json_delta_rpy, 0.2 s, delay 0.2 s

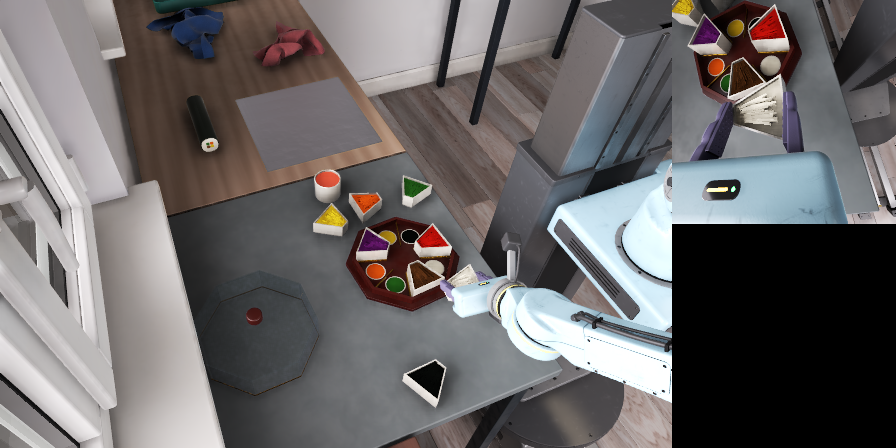R -12 -351 95, -82 8 -57, 10 99 0, 57. Base. Camera 384 -785 865, -60 24 -76, 37 93 1

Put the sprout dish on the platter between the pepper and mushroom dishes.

{"arm": {"position": {"x": -20.6, "y": -0.1, "z": -0.1}, "rotation": {"roll": 0.1, "pitch": 0.1, "yaw": -7.1}, "grip": 0.70}}
